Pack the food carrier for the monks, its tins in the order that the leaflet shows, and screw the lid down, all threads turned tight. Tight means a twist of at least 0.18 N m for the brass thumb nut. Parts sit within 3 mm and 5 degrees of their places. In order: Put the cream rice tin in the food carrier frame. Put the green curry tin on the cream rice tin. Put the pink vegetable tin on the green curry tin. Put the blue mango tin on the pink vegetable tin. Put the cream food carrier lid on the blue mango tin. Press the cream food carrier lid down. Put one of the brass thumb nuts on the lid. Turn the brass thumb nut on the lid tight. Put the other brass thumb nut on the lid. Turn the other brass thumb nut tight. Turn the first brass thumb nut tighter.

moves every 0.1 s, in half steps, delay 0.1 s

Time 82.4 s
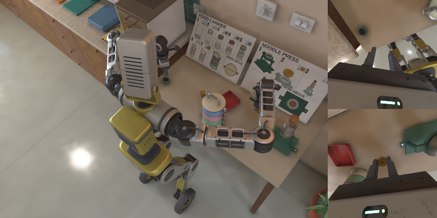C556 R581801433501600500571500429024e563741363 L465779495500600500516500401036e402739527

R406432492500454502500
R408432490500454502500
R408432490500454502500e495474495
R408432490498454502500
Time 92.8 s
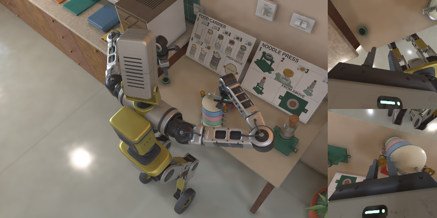C556 R539782428500600500409500542024e561730360 L465779495500600500516500401036e402739527

R500500500500622500500
R500500500500622500500
R500500500500622500500e496490497
R500502500500620500500
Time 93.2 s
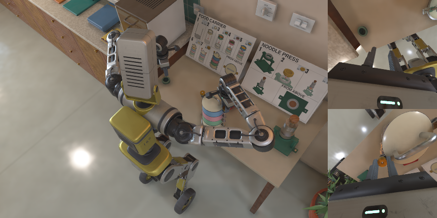C556 R539782428500600500476500597024e560729359 L465779495500600500516500401036e402739527

R500502500500620500500
R500502500500618500500
R500502500500582500500
R500500500500534500500
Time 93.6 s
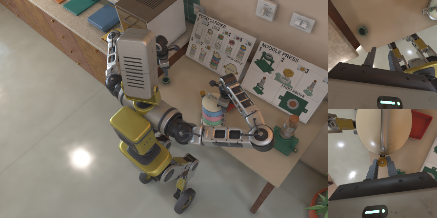C556 R539782428500600500560500580024e560728359 L465779495500600500516500401036e402739527

hold
hold
R500500500500500500510
R500500500500500500506
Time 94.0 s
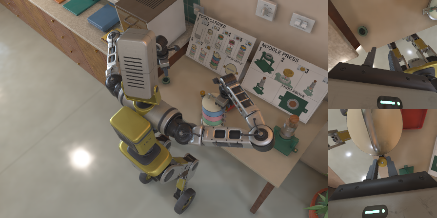C556 R539782428500600500572500570024e560728359 L465779495500600500516500401036e402739527

hold
hold
R500500500500480500500e498494500
R500500500500434500500
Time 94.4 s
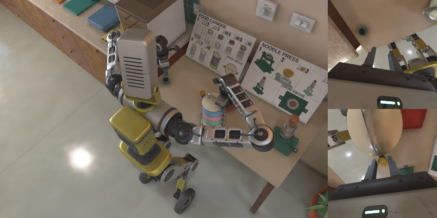C556 R539782428500600500572500570030e560728359 L465779495500600500516500401036e402739527

R500500500500396500500
R500502500500382500500
R502500500500380500500e502504500
R500500500500380500500
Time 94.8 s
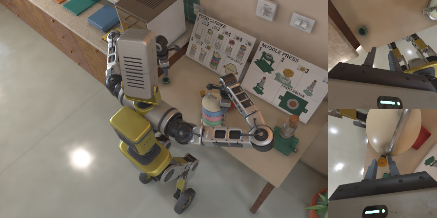C556 R539783428500600500515500599030e560729359 L465779495500600500516500401036e402739527

R500500500500380500500
R500500500500378500500e502506498
R500500500502378500500
R500500500502380500500
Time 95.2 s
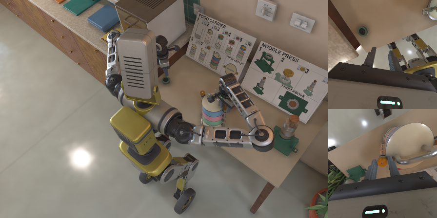C556 R539782428500600499432500573030e561730360 L465779495500600500516500401036e402739527

R500500500500380500500e500502500
R500500500500380500500
R500500500500378500500
R500500500500378500500
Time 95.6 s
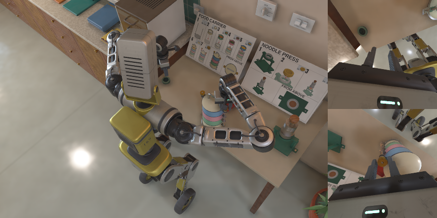C556 R539782428500600500400500493030e561731359 L465779495500600500516500401036e402739527

R500500500500380500500e502504500
R500500500500380500500
R500500500500380500500
R500500500500378500500e500502500
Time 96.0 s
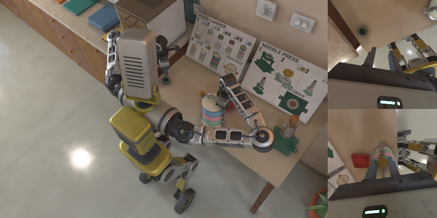C556 R539782428500600500443500418030e561732360 L465779495500600500516500401036e402739527

R500500500500378500500
R500500500500380500500
R500500500500380500500
R500500500500380500500e500500500
